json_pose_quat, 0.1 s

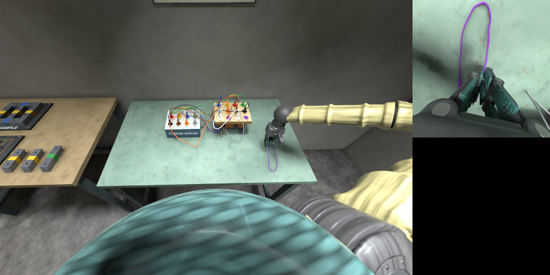R 516 -509 76, 0 0 -100, 42 91 0, 6. Base. Head -16 53. Camera 121 -21 806, 58 -17 -80, -28 -96 0
{"arm": {"position": [0.516, -0.509, 0.076], "rotation": [0.002, 0.213, 0.977, 0.002], "gripper": 0.006}, "base": [0.000, 0.000, 0.000], "head": [-0.279, 0.924]}

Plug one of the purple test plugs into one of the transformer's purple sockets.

{"arm": {"position": [0.526, -0.501, 0.102], "rotation": [-0.002, 0.391, 0.921, 0.002], "gripper": 0.005}, "head": [-0.278, 0.924]}
